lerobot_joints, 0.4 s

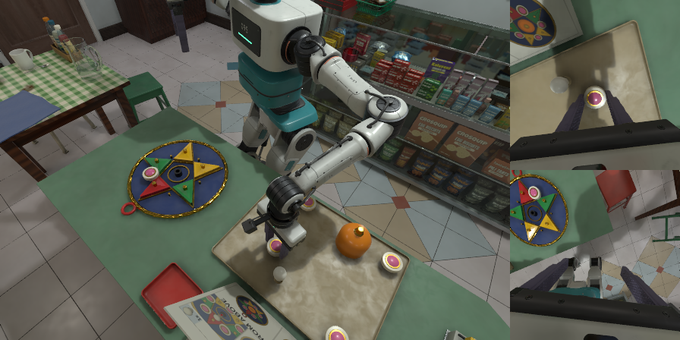R joints 121 39 -82 113 -56 104 -90, 332 -138 321, 0 0 -100, -17 -99 0, 128. L joints 68 89 -79 86 90 -79 4, 366 587 37, -1 0 -100, 12 -99 0, 51. Torso joints 355. Base. Camera 569 815 731, -32 -55 -77, -87 49 1
{"right_j1.pos": 121.4, "right_j2.pos": 38.7, "right_j3.pos": -82.2, "right_j4.pos": 112.6, "right_j5.pos": -55.9, "right_j6.pos": 104.3, "right_j7.pos": -90.4, "right_grip.pos": 100, "left_j1.pos": 68.1, "left_j2.pos": 89.0, "left_j3.pos": -79.3, "left_j4.pos": 85.8, "left_j5.pos": 90.5, "left_j6.pos": -79.2, "left_j7.pos": 3.9, "left_grip.pos": 40, "t1.pos": 354.8, "forward.pos": 0.0, "left.pos": 0.0, "turn_left.pos": 0.0}

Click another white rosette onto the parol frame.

{"right_j1.pos": 121.4, "right_j2.pos": 38.7, "right_j3.pos": -82.2, "right_j4.pos": 112.5, "right_j5.pos": -55.9, "right_j6.pos": 104.3, "right_j7.pos": -90.5, "right_grip.pos": 100, "left_j1.pos": 71.6, "left_j2.pos": 89.5, "left_j3.pos": -74.6, "left_j4.pos": 88.6, "left_j5.pos": 89.9, "left_j6.pos": -87.3, "left_j7.pos": 5.7, "left_grip.pos": 32, "t1.pos": 354.8, "forward.pos": 0.0, "left.pos": 0.0, "turn_left.pos": 0.0}
